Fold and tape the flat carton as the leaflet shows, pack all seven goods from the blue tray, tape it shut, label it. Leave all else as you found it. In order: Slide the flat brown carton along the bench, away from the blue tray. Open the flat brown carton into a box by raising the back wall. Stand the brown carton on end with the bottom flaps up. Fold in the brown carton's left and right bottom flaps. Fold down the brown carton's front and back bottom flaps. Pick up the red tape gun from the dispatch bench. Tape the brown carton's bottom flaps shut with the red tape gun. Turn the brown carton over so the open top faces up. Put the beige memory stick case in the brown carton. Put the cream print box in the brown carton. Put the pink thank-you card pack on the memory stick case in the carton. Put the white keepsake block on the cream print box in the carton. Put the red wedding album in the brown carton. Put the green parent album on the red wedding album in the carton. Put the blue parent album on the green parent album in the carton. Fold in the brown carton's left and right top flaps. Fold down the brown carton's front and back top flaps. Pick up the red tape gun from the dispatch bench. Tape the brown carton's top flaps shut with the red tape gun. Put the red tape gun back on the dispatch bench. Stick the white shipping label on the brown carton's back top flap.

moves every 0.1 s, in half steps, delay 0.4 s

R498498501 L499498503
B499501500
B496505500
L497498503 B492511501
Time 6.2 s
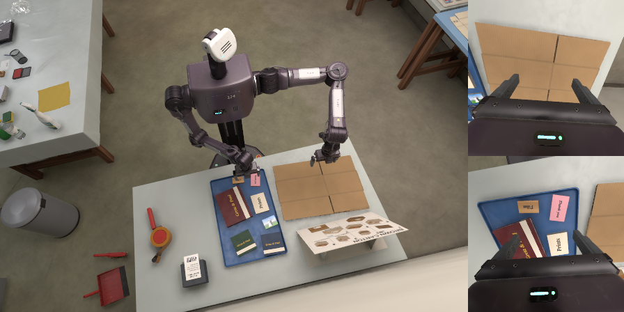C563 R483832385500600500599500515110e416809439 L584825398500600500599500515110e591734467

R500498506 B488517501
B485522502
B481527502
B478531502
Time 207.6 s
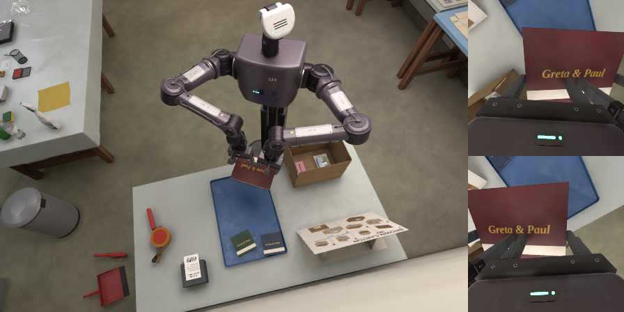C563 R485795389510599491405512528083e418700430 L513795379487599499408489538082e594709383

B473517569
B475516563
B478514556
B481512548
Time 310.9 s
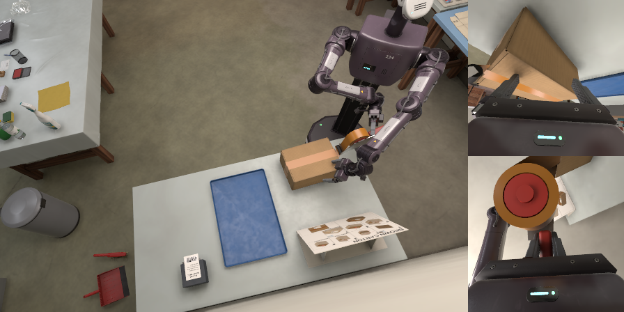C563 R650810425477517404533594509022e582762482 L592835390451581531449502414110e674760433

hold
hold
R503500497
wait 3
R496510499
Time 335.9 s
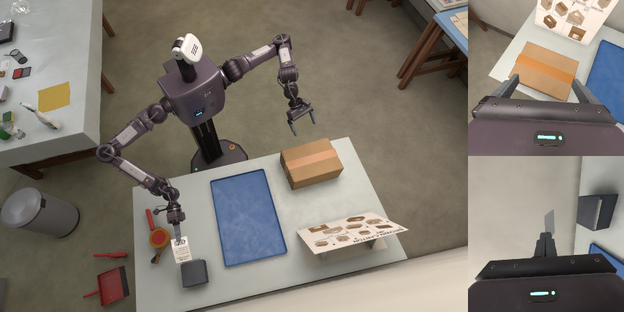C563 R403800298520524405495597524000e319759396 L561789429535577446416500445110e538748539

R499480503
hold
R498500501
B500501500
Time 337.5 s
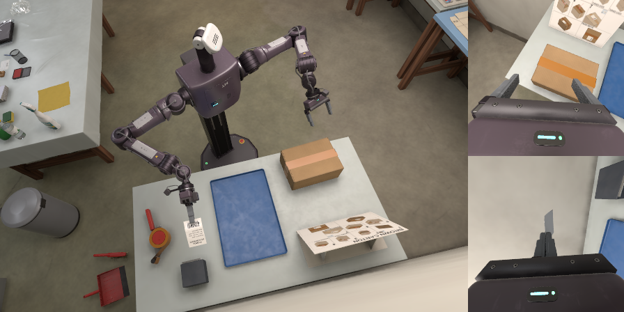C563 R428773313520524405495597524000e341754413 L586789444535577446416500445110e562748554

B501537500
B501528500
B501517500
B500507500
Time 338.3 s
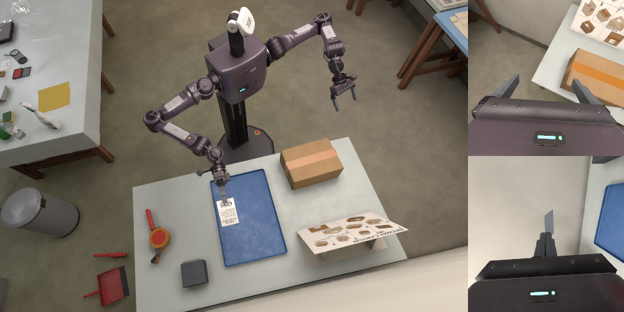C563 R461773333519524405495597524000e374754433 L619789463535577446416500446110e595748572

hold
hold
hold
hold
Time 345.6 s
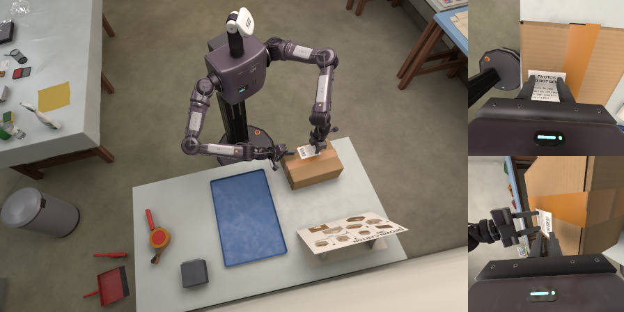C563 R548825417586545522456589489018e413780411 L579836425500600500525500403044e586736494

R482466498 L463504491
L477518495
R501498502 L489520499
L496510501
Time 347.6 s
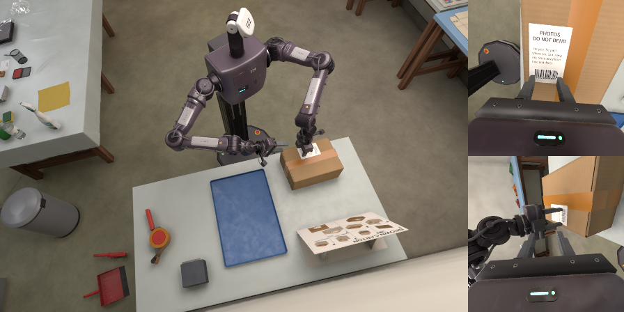C563 R534802413586545523456589489044e399768413 L560829420500600500525500403044e579734488

L508424506e474452509
L504464505
hold
hold
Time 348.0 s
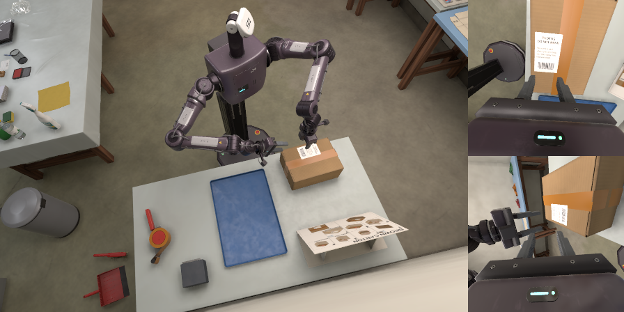C563 R534801413586545523456589489044e399768413 L562808420500600500525500403044e577720492

hold
hold
R500498506
R501496508 L498498507
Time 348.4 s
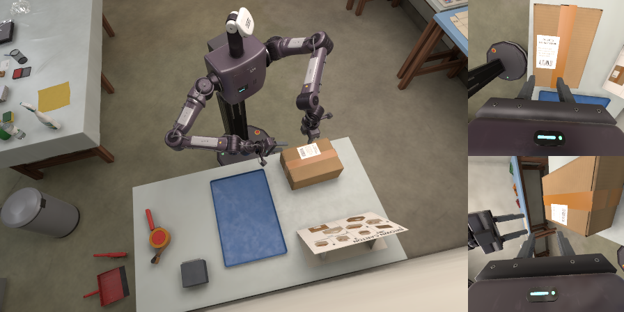C563 R534801413586545523456589489044e399768413 L563798421500600500525500403044e574714495

hold
hold
hold
hold
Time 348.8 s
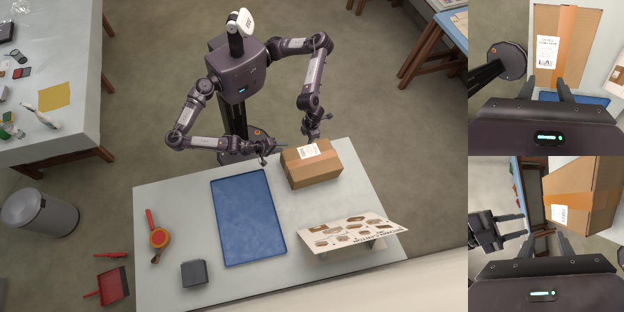C563 R534801413586545523456589489044e399768413 L563798421500600500525500403044e574714495

hold
hold
hold
hold
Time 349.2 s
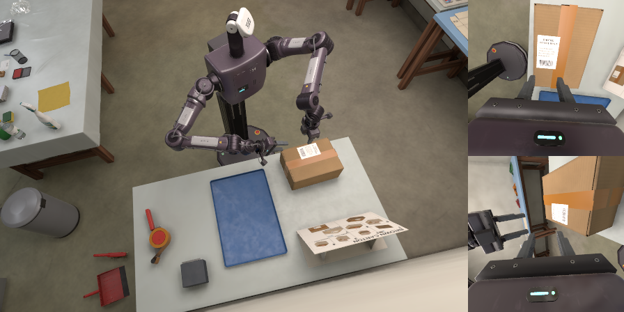C563 R534801413586545523456589489044e399768413 L563798421500600500525500403044e574714495

hold
hold
hold
hold
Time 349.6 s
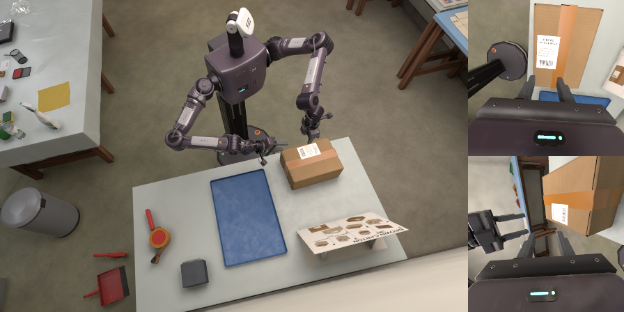C563 R534801413586545523456589489044e399768413 L563798421500600500525500403044e574714495

done
